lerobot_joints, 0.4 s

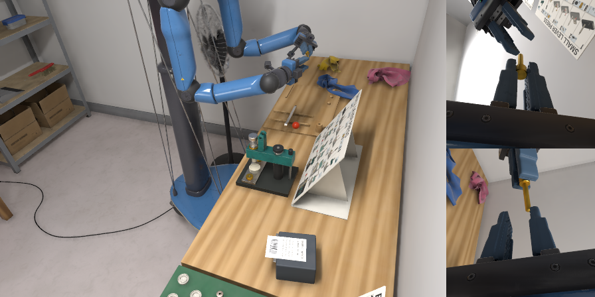R joints -14 -7 109 80 -57 17, 465 66 1097, 36 93 -3, 2 2 100, 26. L joints 25 -3 107 91 -96 -43, 456 146 1107, 32 -95 -1, 79 27 -55, 14. Torso joints 769. Base. Camera 762 -1248 1717, -38 69 -61, 91 41 -10
{"right_j1.pos": -13.6, "right_j2.pos": -6.6, "right_j3.pos": 109.4, "right_j4.pos": 79.6, "right_j5.pos": -56.7, "right_j6.pos": 17.1, "right_grip.pos": 27, "left_j1.pos": 25.0, "left_j2.pos": -2.8, "left_j3.pos": 106.7, "left_j4.pos": 91.2, "left_j5.pos": -96.5, "left_j6.pos": -42.7, "left_grip.pos": 15, "t1.pos": 769.3, "forward.pos": 0.0, "left.pos": 0.0, "turn_left.pos": 0.0}

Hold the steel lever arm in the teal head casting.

{"right_j1.pos": -21.0, "right_j2.pos": -12.4, "right_j3.pos": 118.0, "right_j4.pos": 47.2, "right_j5.pos": -49.6, "right_j6.pos": 48.5, "right_grip.pos": 27, "left_j1.pos": 25.1, "left_j2.pos": -0.6, "left_j3.pos": 114.4, "left_j4.pos": 93.1, "left_j5.pos": -103.4, "left_j6.pos": -11.7, "left_grip.pos": 0, "t1.pos": 769.3, "forward.pos": 0.0, "left.pos": 0.1, "turn_left.pos": 0.0}
